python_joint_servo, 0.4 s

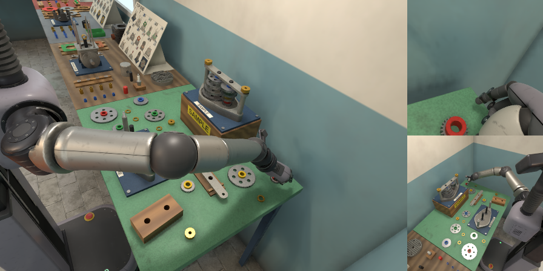R joints 108 45 38 67 72 34 -68, 669 -366 39, 38 24 -89, 51 -86 -1, 57, tips 13 -9 104, 13 85 105, 5 36 63, -8 34 55. Torso joints 660. Base. Camera 137 -608 636, 46 59 -67, 83 -54 10
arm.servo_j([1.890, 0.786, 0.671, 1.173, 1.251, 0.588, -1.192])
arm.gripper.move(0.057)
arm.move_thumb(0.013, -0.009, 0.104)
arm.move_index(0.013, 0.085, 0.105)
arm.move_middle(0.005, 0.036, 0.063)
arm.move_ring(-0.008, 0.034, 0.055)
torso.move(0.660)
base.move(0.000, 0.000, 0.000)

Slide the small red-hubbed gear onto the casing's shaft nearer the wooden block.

arm.gripper.move(0.036)
arm.move_thumb(0.013, 0.003, 0.098)
arm.move_index(0.013, 0.069, 0.091)
